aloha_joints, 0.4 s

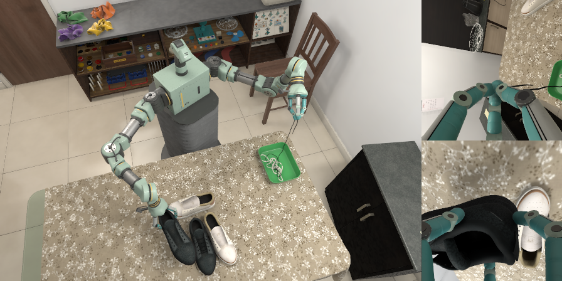R joints 103 69 -102 80 -114 89 45, 544 -523 210, 27 1 -96, -49 87 -12, 81, tips 0 -51 146, 36 21 146, -48 24 147. L joints 84 25 -11 80 107 -124 82, 659 218 535, 67 -57 -49, -73 -35 -59, 0, tips 0 8 150, 1 -1 147, -8 2 148. Torso joints 337. Base. Camera 994 -568 1564, -41 32 -85, 64 77 -1
[1.463, 0.442, -0.197, 1.396, 1.860, -2.160, 1.438, 0.00, 0.000, 0.008, 0.150, 0.001, -0.001, 0.147, -0.008, 0.002, 0.148, 1.792, 1.201, -1.784, 1.397, -1.993, 1.558, 0.778, 0.57, 0.000, -0.051, 0.146, 0.036, 0.021, 0.146, -0.048, 0.024, 0.147, 0.337, 0.000, 0.000, 0.000]

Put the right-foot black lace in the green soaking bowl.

[1.261, 0.456, -0.213, 1.434, 1.923, -2.227, 1.318, 0.30, 0.000, -0.024, 0.128, -0.029, 0.016, 0.118, 0.027, 0.016, 0.118, 1.715, 1.014, -1.788, 1.205, -2.057, 1.592, 1.204, 0.47, -0.001, -0.027, 0.141, 0.027, 0.017, 0.145, -0.019, -0.004, 0.137, 0.338, 0.000, 0.000, 0.000]
